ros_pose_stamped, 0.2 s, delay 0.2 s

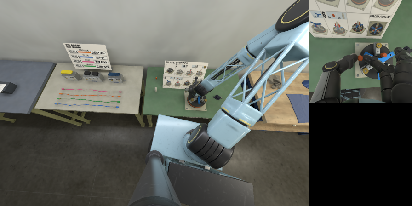R 555 -10 188, 46 0 -89, 11 -99 6, 13, tips 0 -20 175, 30 103 173, 0 17 178, -30 102 173. Camera -4 216 1071, 37 9 -92, 23 -97 0
pose: {position: {x: 0.5548, y: -0.0096, z: 0.1882}, orientation: {x: 0.970, y: 0.062, z: 0.235, w: 0.016}}
gripper: {position: 0.0132}
thumb: {thumb_x: 0.0000, thumb_y: -0.0195, thumb_z: 0.1754}
index: {index_x: 0.0303, index_y: 0.1027, index_z: 0.1729}
middle: {middle_x: 0.0000, middle_y: 0.0170, middle_z: 0.1780}
ring: {ring_x: -0.0303, ring_y: 0.1020, ring_z: 0.1726}

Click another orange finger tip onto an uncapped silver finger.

pose: {position: {x: 0.5273, y: -0.1010, z: 0.2116}, orientation: {x: 0.971, y: 0.048, z: 0.235, w: 0.022}}
gripper: {position: 0.0003}
thumb: {thumb_x: 0.0000, thumb_y: -0.0157, thumb_z: 0.1739}
index: {index_x: 0.0303, index_y: 0.1027, index_z: 0.1719}
middle: {middle_x: 0.0000, middle_y: 0.0101, middle_z: 0.1759}
ring: {ring_x: -0.0303, ring_y: 0.1017, ring_z: 0.1728}
